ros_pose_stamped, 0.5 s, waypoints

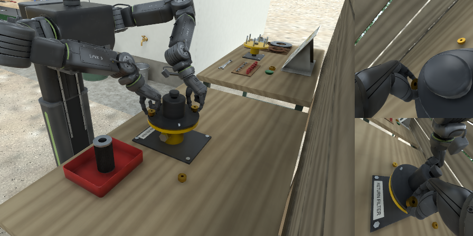R 448 -55 135, -2 -2 -100, 71 70 -3, 10, tips 11 25 104, 14 59 105, 5 37 57, -8 34 52, -17 33 47. L 564 62 136, -1 1 -100, -100 7 1, 12, tips 12 -22 104, 13 -58 105, 5 -37 57, -9 -34 52, -17 -33 47. Base. Camera 906 -682 572, -42 75 -51, 86 51 4
right_pose: {position: {x: 0.4483, y: -0.0549, z: 0.1352}, orientation: {x: -0.384, y: -0.923, z: 0.012, w: 0.007}}
right_gripper: {position: 0.0100}
right_thumb: {thumb_x: 0.0108, thumb_y: 0.0251, thumb_z: 0.1036}
right_index: {index_x: 0.0137, index_y: 0.0588, index_z: 0.1049}
right_middle: {middle_x: 0.0051, middle_y: 0.0366, middle_z: 0.0573}
right_ring: {ring_x: -0.0080, ring_y: 0.0336, ring_z: 0.0519}
right_little: {little_x: -0.0175, little_y: 0.0327, little_z: 0.0467}
left_pose: {position: {x: 0.5644, y: 0.0624, z: 0.1358}, orientation: {x: -0.683, y: 0.731, z: 0.005, w: 0.000}}
left_gripper: {position: 0.0123}
left_thumb: {thumb_x: 0.0124, thumb_y: -0.0223, thumb_z: 0.1042}
left_index: {index_x: 0.0134, index_y: -0.0578, index_z: 0.1049}
left_middle: {middle_x: 0.0052, middle_y: -0.0367, middle_z: 0.0572}
left_ring: {ring_x: -0.0086, ring_y: -0.0336, ring_z: 0.0520}
left_little: {little_x: -0.0173, little_y: -0.0328, little_z: 0.0468}
base: {forward: 0.0000, left: 0.0000, turn_left: 0.000}

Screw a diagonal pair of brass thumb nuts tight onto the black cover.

right_pose: {position: {x: 0.4500, y: -0.0539, z: 0.1365}, orientation: {x: -0.774, y: -0.633, z: 0.000, w: 0.001}}
right_gripper: {position: 0.0000}
right_thumb: {thumb_x: 0.0139, thumb_y: 0.0373, thumb_z: 0.1001}
right_index: {index_x: 0.0150, index_y: 0.0436, index_z: 0.1008}
right_middle: {middle_x: 0.0051, middle_y: 0.0367, middle_z: 0.0534}
right_ring: {ring_x: -0.0079, ring_y: 0.0335, ring_z: 0.0486}
right_little: {little_x: -0.0176, little_y: 0.0337, little_z: 0.0438}
left_pose: {position: {x: 0.5644, y: 0.0626, z: 0.1356}, orientation: {x: -0.265, y: 0.964, z: 0.003, w: 0.000}}
left_gripper: {position: 0.0000}
left_thumb: {thumb_x: 0.0139, thumb_y: -0.0379, thumb_z: 0.0997}
left_index: {index_x: 0.0145, index_y: -0.0431, index_z: 0.1006}
left_middle: {middle_x: 0.0052, middle_y: -0.0372, middle_z: 0.0530}
left_ring: {ring_x: -0.0084, ring_y: -0.0344, ring_z: 0.0483}
left_little: {little_x: -0.0176, little_y: -0.0338, little_z: 0.0434}
base: {forward: 0.0001, left: -0.0001, turn_left: 0.000}
